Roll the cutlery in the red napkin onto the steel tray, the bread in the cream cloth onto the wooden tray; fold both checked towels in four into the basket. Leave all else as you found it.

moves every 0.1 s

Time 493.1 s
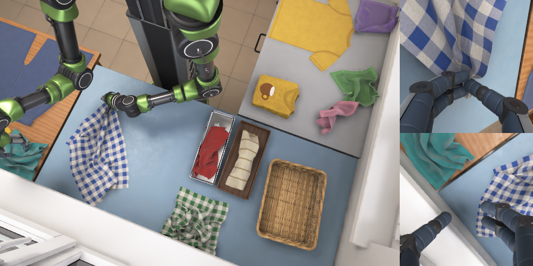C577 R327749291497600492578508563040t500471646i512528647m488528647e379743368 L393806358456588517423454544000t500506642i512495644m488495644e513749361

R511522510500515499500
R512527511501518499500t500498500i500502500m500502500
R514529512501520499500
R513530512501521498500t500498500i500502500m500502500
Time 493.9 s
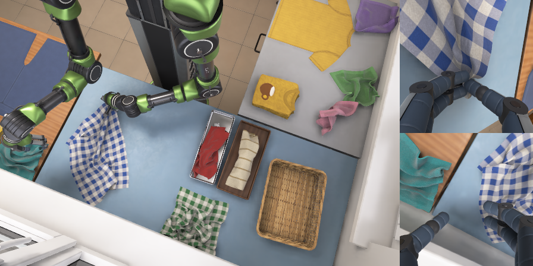C577 R334767298497600494596504526047t500467646i512532647m488532647e387747377 L393806358456588517423454544000t500506642i512495644m488495644e513749361

R514532512501522499500
R514532512501522498500
R515532512501522498500
R515532512501522499500t500499500i500502500m500501500
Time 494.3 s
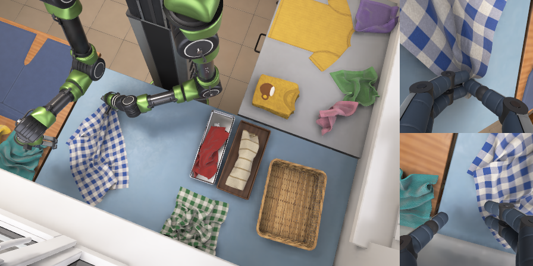C577 R338777301498600495600502503050t500466646i512533647m488533647e389748380 L393806358456588517423454544000t500506642i512495644m488495644e513749361

R517533512501522499500 L500499501
R517534512501523499500t500498500m500502500
R517534512501523499500
R517534512502523499500i500501500m500502500
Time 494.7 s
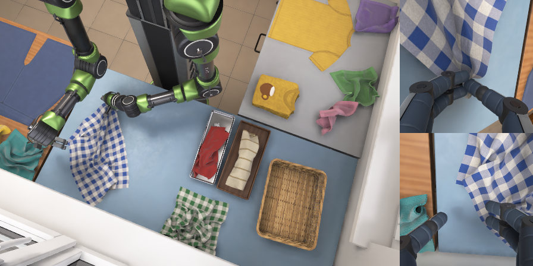C577 R344788305498600497598501479053t500464646i512534647m488534647e391748382 L393806358456588517423454544000t500506642i512495644m488495644e513749361

R517534512502523499500
R517533512502523498500t500499500i500502500
R516531511501521499500i500501500
R514527510501519499500m500501500
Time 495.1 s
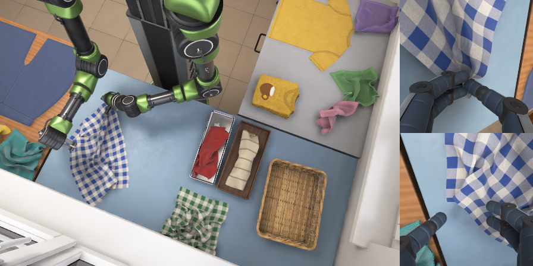C577 R349798308499600499589500455054t500464646i512535647m488535647e392748383 L393806358456588517423454544000t500506642i512495644m488495644e513749361

R511521508501515499500
R508515506501511499500
hold
hold
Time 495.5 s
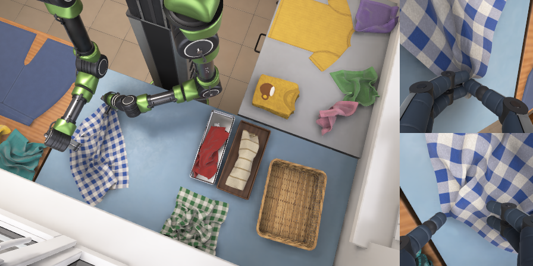C577 R352804310500600500582500443055t500463646i512535647m488536647e392748382 L393806358456588517423454544000t500506642i512495644m488495644e513749361

hold
hold
hold
R501501501t500498500i500502500m500502500
R502503501t500496500i500504500m500504500
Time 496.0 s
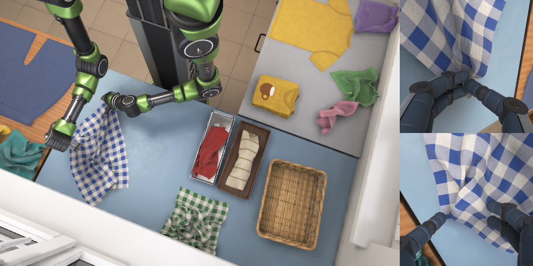C577 R352805310500600500582500443055t500463646i512536647m488536647e392748382 L393806358456588517423454544000t500506642i512495644m488495644e513749361

R503506500
R503508500t500497500i500504500m500503500
R503509500t500496500i500504500m500504500
R503510500t500496500i500504500m500504500
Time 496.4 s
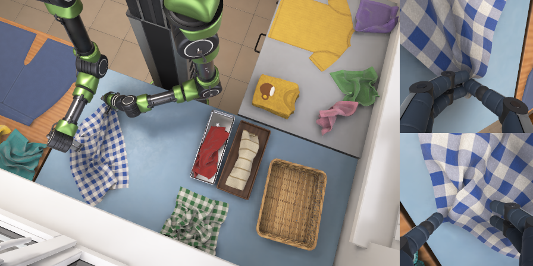C577 R353807310500600500582500443065t500458646i512541647m488540647e392748382 L393806358456588517423454544000t500506642i512495644m488495644e513749361

R503510500
R502511500
R502511501
R501511501
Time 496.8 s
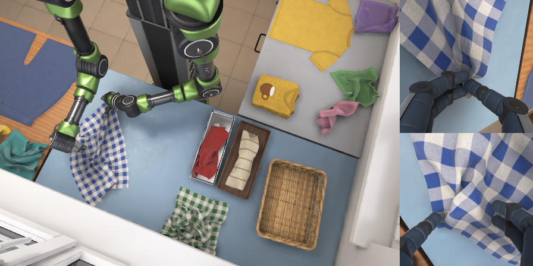C577 R353811310500600500582500443069t500456646i512542647m488543647e392748382 L393806358456588517423454544000t500506642i512495644m488495644e513749361

R501509501
R500507501
hold
R500502500
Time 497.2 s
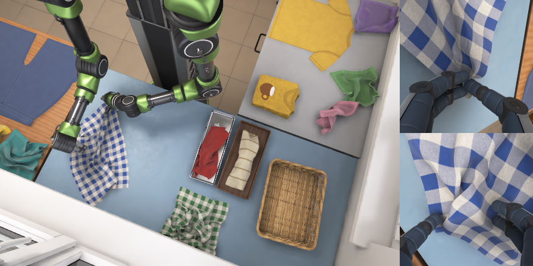C577 R353813310500600500582500443069t500456646i512542647m488543647e392748382 L393806358456588517423454544000t500506642i512495644m488495644e513749361

hold
hold
R501499501
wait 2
R501500501
R500501501
R500502501
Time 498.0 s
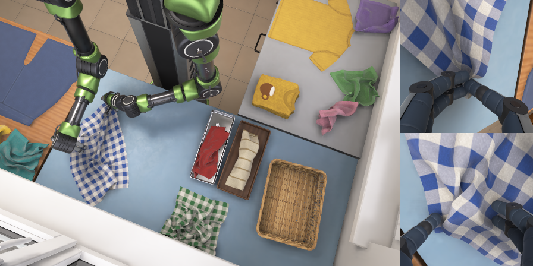C577 R353814310500600500582500443069t500456646i512542647m488543647e392748382 L393806358456588517423454544000t500506642i512495644m488495644e513749361

R500502501
R501502501
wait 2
Rt500497500i500503500m500503500
R501502500t500496500i500504500m500504500
R502501499t500495500i500506500m500506500
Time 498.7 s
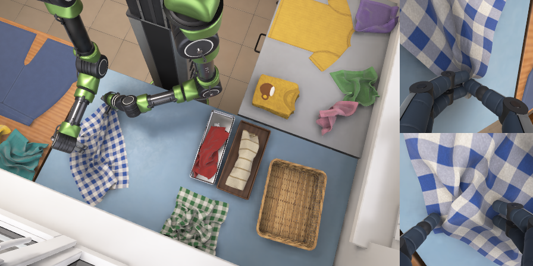C577 R353814310500600500582500443073t500454646i512544647m488544647e392748382 L393806358456588517423454544000t500506642i512495644m488495644e513749361

R503501499t500494500i500507500m500507500
R504501499t500494500i500508500m500507500
R504501499t500493499i500508499m500508499
R504501499t500493499i500509499m500508499
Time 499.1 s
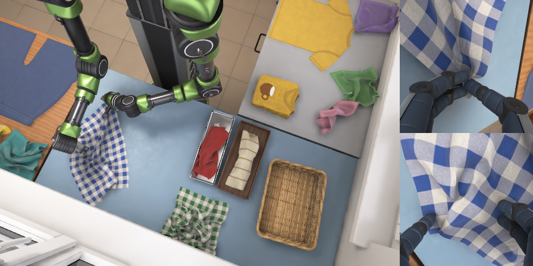C577 R354814309500600500582500443087t500447645i512552646m488551646e392748382 L393806358456588517423454544000t500506642i512495644m488495644e513749361

R504501498t500493499i500508499m500508499
R504501498t500493500i500508500m500508500
R504500498
R504501498t500494500i500506500m500506500
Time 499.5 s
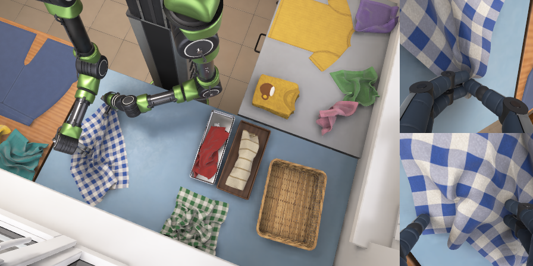C577 R355814309500600500582500443103t500440645i512560646m488559646e392748381 L393806358456588517423454544000t500506642i512495644m488495644e513749361

R504501498
R504501498t500495500i500505500m500505500
R504501499i500503500
R504501499t500496500i500504500m500505500
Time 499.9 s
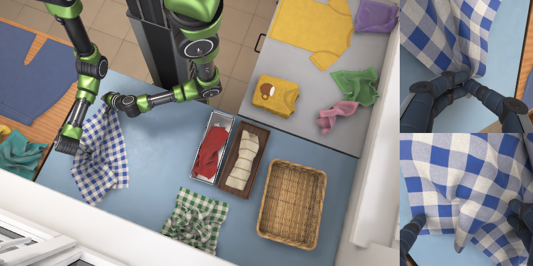C577 R356814308500600500582500443113t500434645i512565646m488564646e392748380 L393806358456588517423454544000t500506642i512495644m488495644e513749361

R504501499
R504501498t500496500i500504500m500504500
R504501498
R504501498t500496500i500504500m500504500
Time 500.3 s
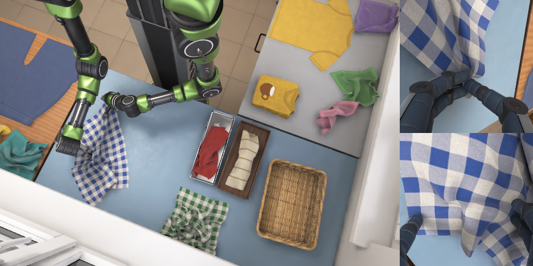C577 R357814307500600500582500443121t500430645i512568646m488569646e392748380 L393806358456588517423454544000t500506642i512495644m488495644e513749361

R504501499m500503501
R504501499t500497500i500504500m500504500
R504501499t500498501i500503501m500502501
R504501498t500497500i500504500m500503500
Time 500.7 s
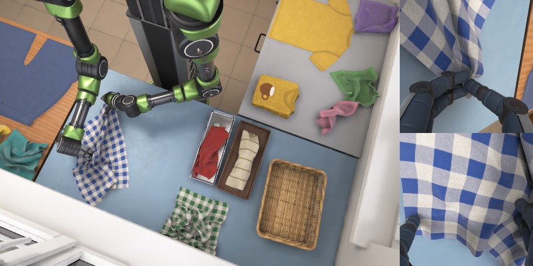C577 R358814306500600500582500443126t500426645i512573646m488573646e392748380 L393806358456588517423454544000t500506642i512495644m488495644e513749361

Rt500498501
R503502499i500502500
R503501499i500500501
Rt500505502i500496502m500496502
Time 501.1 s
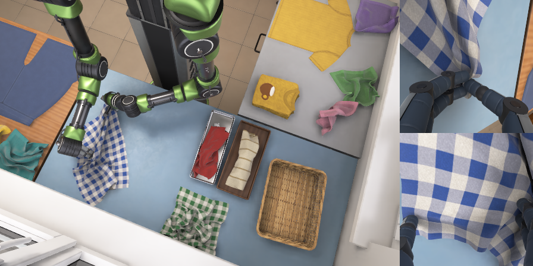C577 R359814306500600500582500443126t500423645i512575646m488575646e392748379 L393806358456588517423454544000t500506642i512495644m488495644e513749361

Rt500513504i500490503m500490503
Rt500521506i500484505m500485505
Rt500524506i500482505m500482505
Rt500518504i500486503m500487503
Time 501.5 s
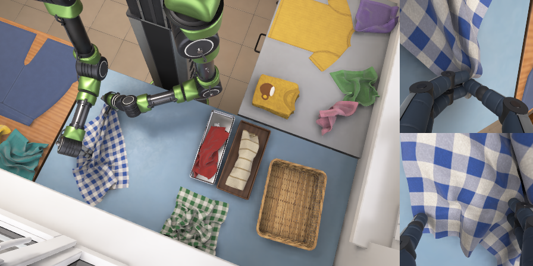C577 R359813305499600500582501443108t500438649i512563650m488563650e392748379 L393806358456588517423454544000t500506642i512495644m488495644e513749361

Rt500510501i500493501m500494501
Rt500502500i500499500m500500499
R500506502t500498499i500502499m500503499
Rt500496498i500503498m500504498
R500499500500500500500t500493498i500505498m500505498
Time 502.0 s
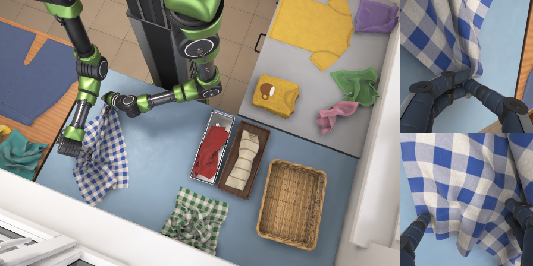C577 R359814305499600500582501443106t500439648i512562649m488563649e392748379 L393806358456588517423454544000t500506642i512495644m488495644e513749361

R500498501t500494498i500505498m500505498
R500494502
R501486502t500497499
R501479502t500498499i500501499
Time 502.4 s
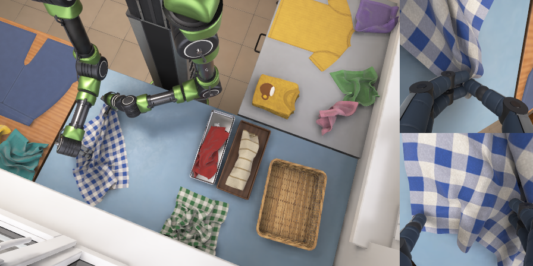C577 R359811306500600500582500443116t500434647i512566648m488567648e392748379 L393806358456588517423454544000t500506642i512495644m488495644e513749361

R500477502t500498499i500502499m500502499
R499480502t500498499
R497487502t500503501i500497501m500497501
R496493502t500502500i500497500m500498500
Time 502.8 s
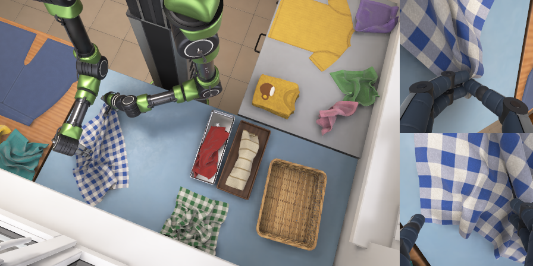C577 R358806306500600500582500443116t500433646i512566647m488567647e392748380 L393806358456588517423454544000t500506642i512495644m488495644e513749361

R495497503t500503500i500496500m500496500
R495499503500501499500t500502499i500497499
R495499503t500502499i500497499m500497499
R495499503t500503499i500496499m500497499
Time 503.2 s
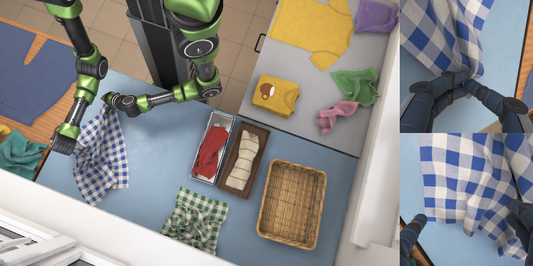C577 R357805307500600500582500442110t500436646i512562647m488563647e392748380 L393806358456588517423454544000t500506642i512495644m488495644e513749361

R494499503t500504500i500495500m500496500
R494500503t500505500i500495500m500495500
R494500503t500505500i500494500m500495500
R495500503t500508500i500495500m500492500
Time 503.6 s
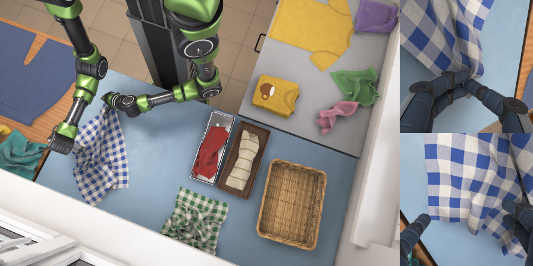C577 R355805307501600500581500442097t500442646i512555646m488557647e392748380 L393806358456588517423454544000t500506642i512495644m488495644e513749361

R495500503500501500500t500504500i500495500m500495500
R495499503t500508500i500494500m500492500
R495499503t500505500i500494500m500495500
R495499503t500508500i500494500m500492500
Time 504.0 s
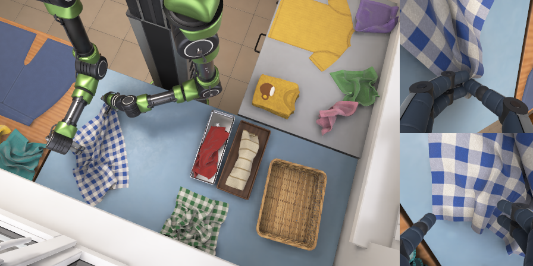C577 R353805308501600500581500441084t500449646i512550646m488550647e391748380 L393806358456588517423454544000t500506642i512495644m488495644e513749361

R495500503t500505500i500494500m500495500
R495500504499501500500t500505500i500495500m500495500
R495500504t500505500i500495500m500495500
R495499503t500508500i500495500m500491500
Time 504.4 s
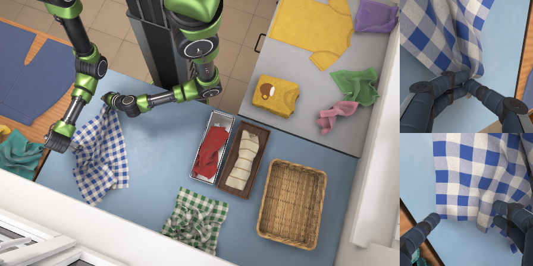C577 R351806309501600500581499441071t500456646i512543646m488544647e391748381 L393806358456588517423454544000t500506642i512495644m488495644e513749361

R495499503t500505500i500495500m500495500
R495499503t500508500i500491500m500492500
R494500503t500505500i500495500m500495500
R494500503500501500500t500505500i500492500m500491500
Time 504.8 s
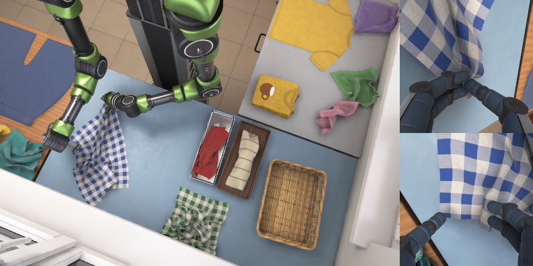C577 R350806310501600499581499441057t500463646i512536646m488537647e391748381 L393806358456588517423454544000t500506642i512495644m488495644e513749361

R494500503t500505500i500495500m500495500
R495499503t500505500i500492500m500495500
R495499503t500505500i500495500m500495500
R495500503t500505500i500495500m500495500
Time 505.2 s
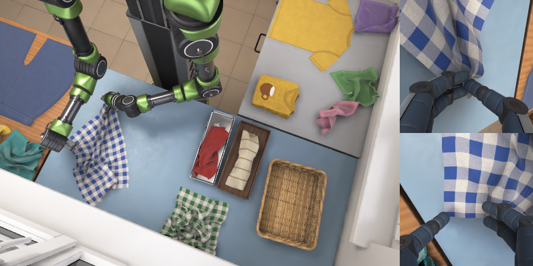C577 R348806310501600500580499440044t500469646i512529646m488530647e391748381 L393806358456588517423454544000t500506642i512495644m488495644e513749361

R496501503500501500500t500505500i500495500m500495500
R497503502t500506500i500495500m500495500
R498505502t500504499i500498500m500497500
R499506501t500511497i500493498m500492498
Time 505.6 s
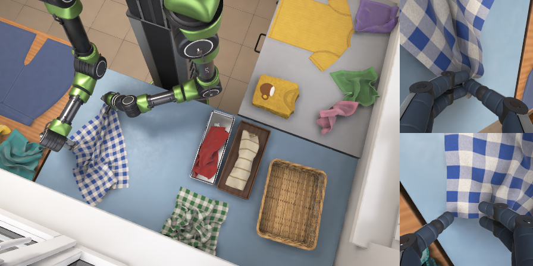C577 R347807311501600500580499439034t500474646i512525646m488525647e390748381 L393806358456588517423454544000t500506642i512495644m488495644e513749361

R500506501t500504499i500497500m500497500
R501505501t500509497i500493498m500493498
Rt500496502i500502501m500502501
R501502501
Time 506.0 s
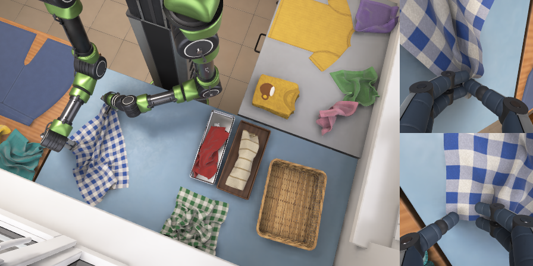C577 R347808311501600500579499439024t500480644i512521646m488520646e390748381 L393806358456588517423454544000t500506642i512495644m488495644e513749361

Rt500494502
hold
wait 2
R499500501500502501500
R497502502500504501500
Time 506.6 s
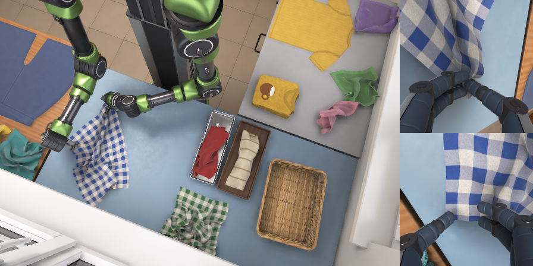C577 R346809311501600500579499439031t500475645i512523646m488523647e390748381 L393806358456588517423454544000t500506642i512495644m488495644e513749361

R495504504500508501500
R493506505501510501500
R493507505501511501500
R494507504501509501500
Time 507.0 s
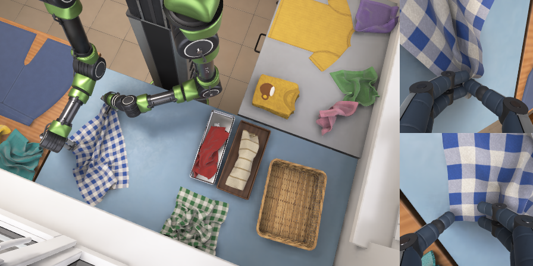C577 R345811312500600500573500432031t500475645i512523646m488523647e389748380 L393806358456588517423454544000t500506642i512495644m488495644e513749361

R497507503
R499506502500503500500
R500505501
R500504501
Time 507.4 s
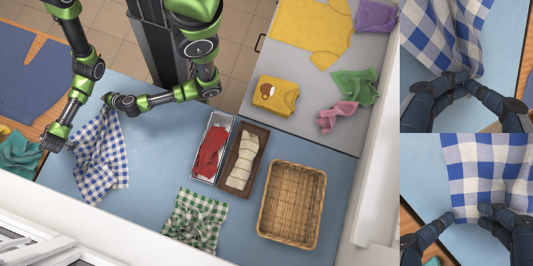C577 R344813313500600501570501428031t500475645i512523646m488523647e389748379 L393806358456588517423454544000t500506642i512495644m488495644e513749361

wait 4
R501500501
R501501501
R501502500
R501503500
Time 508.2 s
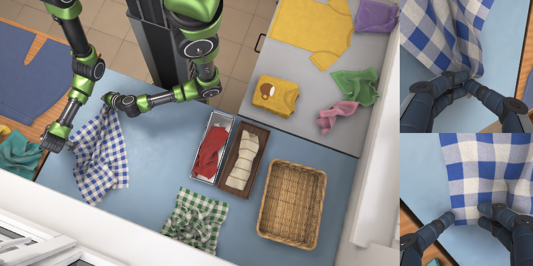C577 R344814313500600500570500428030t500475645i512523646m488523646e389748379 L393806358456588517423454544000t500506642i512495644m488495644e513749361

Rm500501500
R500502501
Rm500502501
hold
Ri500501501m500503501
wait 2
Rt500502499i500499500m500500501
R501502501t500507498i500495499m500496499
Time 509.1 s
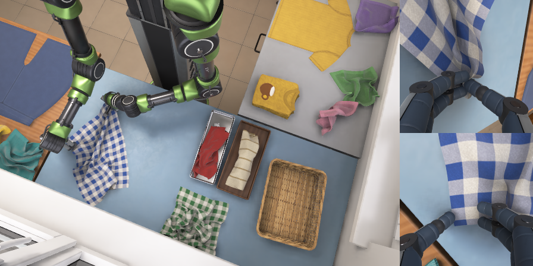C577 R344814313500600500570500428029t500476645i512523646m488522646e389748379 L393806358456588517423454544000t500506642i512495644m488495644e513749361

R501502500t500502500i500499500m500499500
Rt500508498i500493499m500494499
R501501501t500500501i500499500m500500501
R501501501t500507498i500494499m500495499
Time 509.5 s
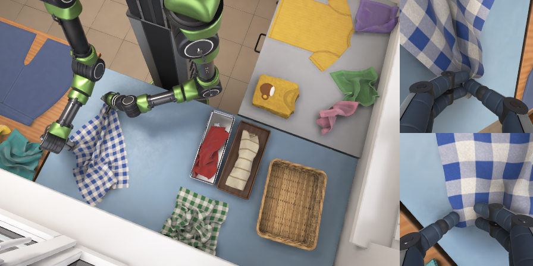C577 R344814312500600500570500428019t500482644i512518645m488519645e389748379 L393806358456588517423454544000t500506642i512495644m488495644e513749361

Rt500512495i500490497m500490497
R501502501t500509497i500493498m500493498
Rt500503500i500497500m500497500
Rt500497503m500501502
R500501501t500496503i500502502m500502502
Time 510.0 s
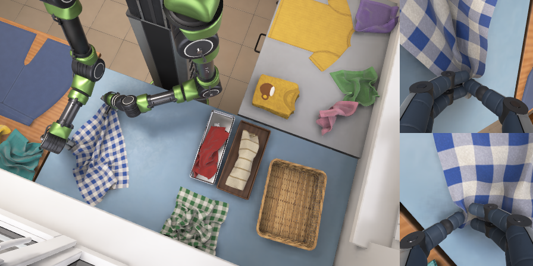C577 R344815313500600500570500428006t500489642i512511644m488512644e389748379 L393806358456588517423454544000t500506642i512495644m488495644e513749361

hold
R500502501t500498501m500503502
Rt500498501i500503502
Rt500497501
R501502501t500495502i500505502m500505502
R501502500t500493502i500507502m500506502
Rm500507502
Rt500493501i500508502m500507502
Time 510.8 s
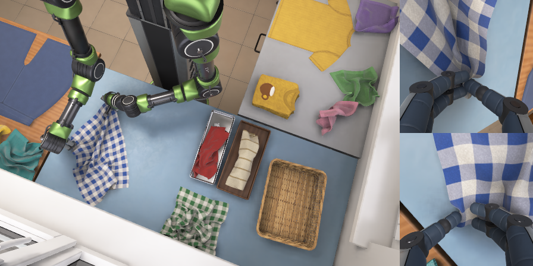C577 R344814312500600500570501428013t500484645i512514645m488514645e389748379 L393806358456588517423454544000t500506642i512495644m488495644e513749361

Rt500493501i500508502m500507502
R501502502t500494501m500507502
Rt500495501i500507502m500507502
Rt500502500i500500501m500501501
